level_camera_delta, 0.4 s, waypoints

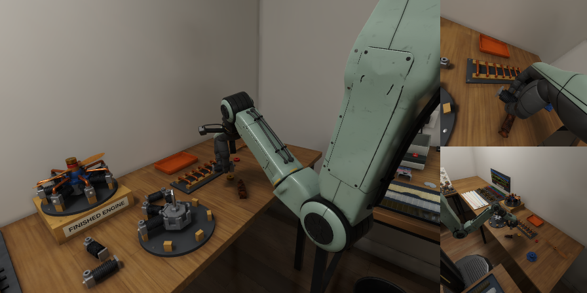R -5 366 723, 0 100 1, -20 -1 98, 23, tips 20 33 149, 30 76 150, 9 75 150, -13 51 67. Base. Camera 475, -2 38 93, 100 5 0

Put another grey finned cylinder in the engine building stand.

R434501358500502500485t502525492i498489496m498486494r500500500 B500500500
